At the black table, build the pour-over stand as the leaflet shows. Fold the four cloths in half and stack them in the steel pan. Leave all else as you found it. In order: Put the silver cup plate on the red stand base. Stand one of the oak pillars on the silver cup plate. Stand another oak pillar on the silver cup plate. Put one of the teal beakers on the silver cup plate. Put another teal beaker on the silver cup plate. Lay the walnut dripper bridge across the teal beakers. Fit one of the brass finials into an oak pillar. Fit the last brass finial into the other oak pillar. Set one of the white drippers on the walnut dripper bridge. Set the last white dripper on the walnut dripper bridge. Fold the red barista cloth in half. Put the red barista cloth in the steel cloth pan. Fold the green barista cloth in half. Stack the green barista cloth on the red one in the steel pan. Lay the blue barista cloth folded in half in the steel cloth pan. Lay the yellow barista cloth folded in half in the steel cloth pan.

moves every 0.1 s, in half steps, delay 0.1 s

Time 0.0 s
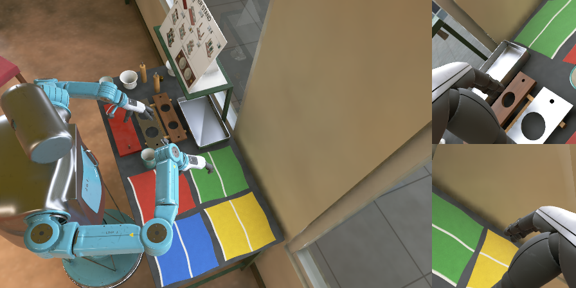C560 R512804389500600500598500520096t515488623i521606624m504606625e485753311 L446829464500600500402500480096t515512623i521394624m504394625e353797473

hold
B499503501
B495512505
B490524511
B486535516
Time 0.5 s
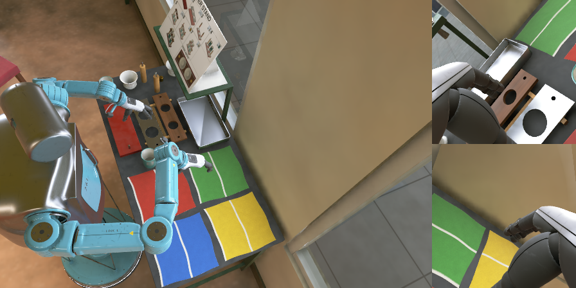C560 R509804395499600500598500522096t515488623i521606624m504606625e482753317 L442829469500600500402500478096t515512623i521394624m504394625e348797477

B482544520
B478551524
B476556526
B475558527
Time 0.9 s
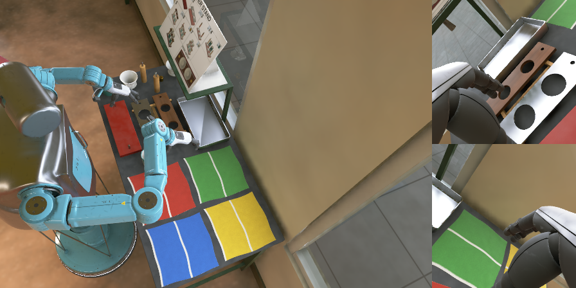C560 R495804419500600500596500528096t515488623i521606624m504606625e475753335 L424829488500600500404500472096t515512623i521394624m504394625e334797489

B476558526
B477555525
B479550523
B482543520
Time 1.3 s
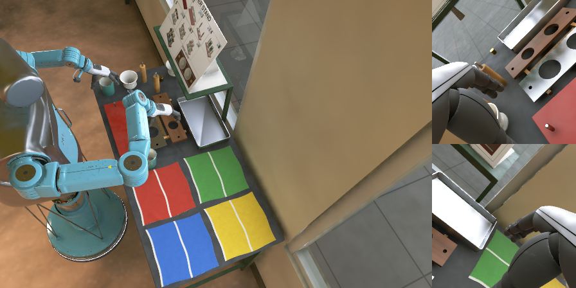C560 R474804450500600500594500535096t515488623i521606624m504606625e461753364 L398829513500600500406500465096t515512623i521394624m504394625e308797506

B486534516
B490523511
B495512505
hold
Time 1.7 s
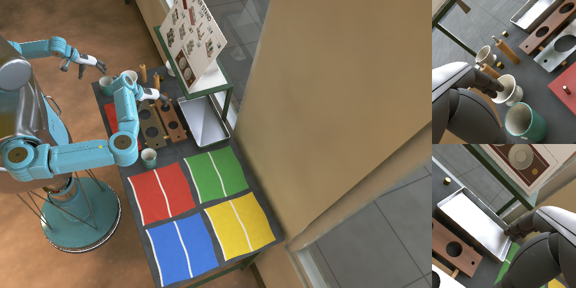C560 R462804466500600499592500539096t515488623i521606624m504606625e451753382 L383829526500600500408500461096t515512623i521394624m504394625e291797516

hold
hold
hold
hold
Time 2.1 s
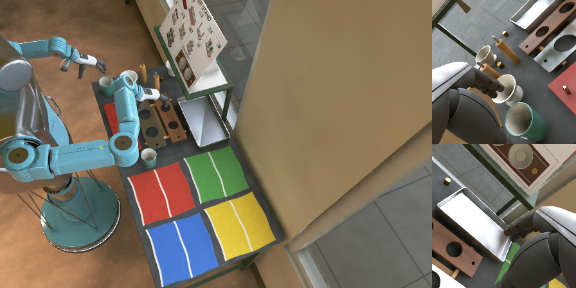C560 R463804465500600500592500539096t515488623i521606624m504606625e451753383 L384829525500600500408500461096t515512623i521394624m504394625e290797517

hold
hold
R501502485 L516502491
R502502468 L532504481
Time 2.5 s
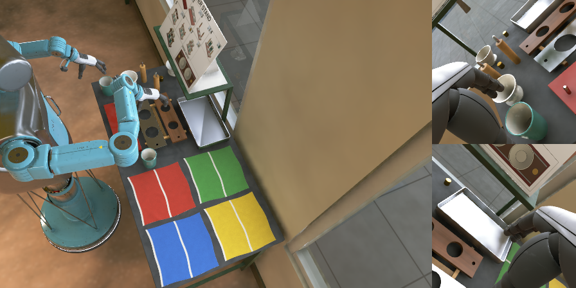C560 R462804464500600500592500539096t515488623i521606624m504606625e451753382 L385829525500600500408500461096t515512623i521394624m504394625e291798517

R505504450 L550506473
R508504439 L562508465t500499500
R507504430 L569508461500498500500i500501500m500501500
R508506426 L575508459
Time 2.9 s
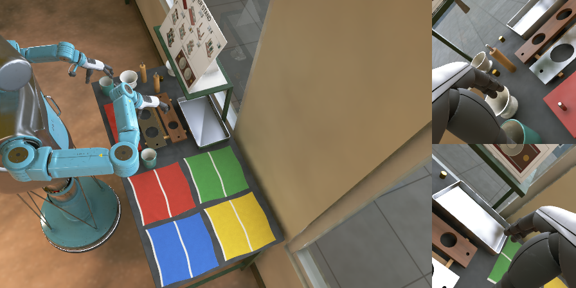C560 R463805452500600500592500539096t515488623i521606624m504606625e453754370 L397831518500600500408500460096t515511623i521395624m504394625e306805519

R507506424e501496426 L576510456
R506506422e498494421 L576510456m500501500
R506506422e493496420 L576510456
R507508424 L578508456t500499501i500501501m500501500
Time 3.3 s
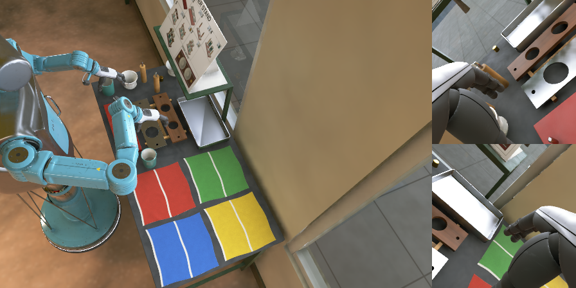C560 R465806436500600500592500539096t515488623i521606624m504606625e452754353 L413833509500600500408500460096t515511623i521395624m504395625e325812515

R507506424 L578508456499498498500m500501500
R507506424 L576508456m500501500
R507506424 L574512457m500501500
R507506424 L574514457t500499500i500501500m500501500
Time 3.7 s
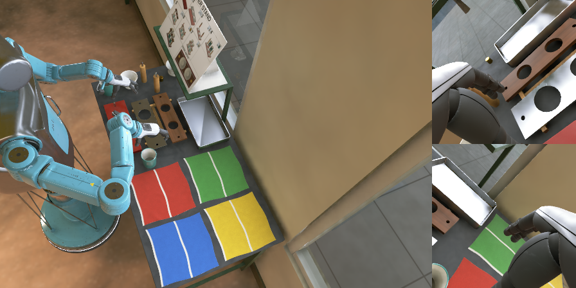C560 R466808420500600500592500539096t515488623i521606624m504606625e448754337 L429835500500600500409500459096t515510624i521396625m504396625e342816508

R507506424 L574520457
R507506424e461492424 L573528460
R506506422e455492426 L566542462500498500500
R505504425e452492429 L557554467e539494477
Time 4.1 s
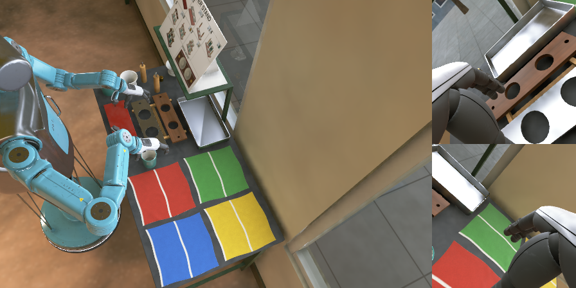C560 R468809404500600500592500539096t515488623i521606624m504606625e440753321 L444841491499600500409499459096t515509624i521397625m504397625e355816500

R505506425 L546566473e527492493
R506506427 L537574478e520492502
R506506433 L523574486e512494505
R505504444 L511564494e503498501
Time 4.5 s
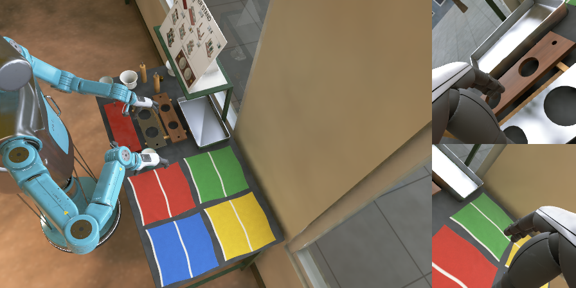C560 R469810389500600500592500539096t515488623i521606624m504606625e429752308 L452855486499600500409499458096t515509624i521397625m504397625e360814499

R505502456 L504548499
R503502470 L500536500
R503502484 L500520500
hold
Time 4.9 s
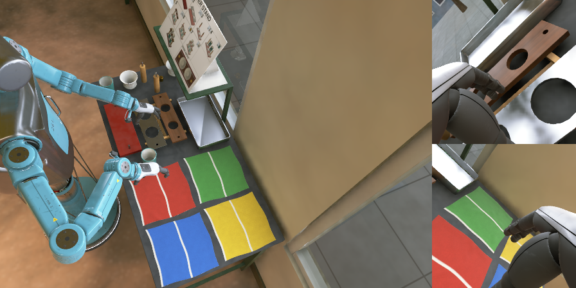C560 R469810382500600500592500539096t515488623i521606624m504606625e424751304 L452863486500600500409500458096t515509624i521397625m504397625e360814498

R500500500
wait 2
L500502500
L500508500
L500512500
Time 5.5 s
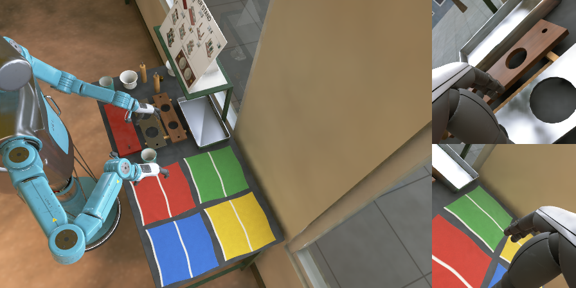C560 R469810382500600500592500539096t515488623i521606624m504606625e423751304 L452863486500600500409500458096t515509624i521397625m504397625e360815498

L500512500501500497500
L498512501
L498512501
L500512500
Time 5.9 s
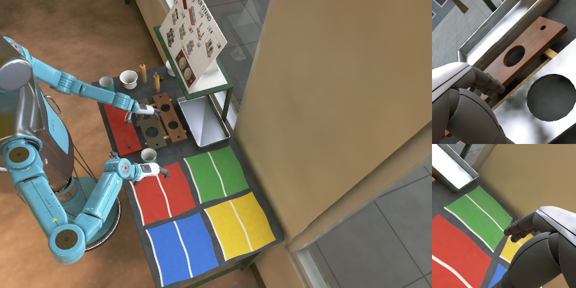C560 R469810382500600500592500539096t515488623i521606624m504606625e423751304 L452866486501600500409501458096t515509624i521397625m504397625e359815497

L500512500
L500512500
L500510500
L500510500
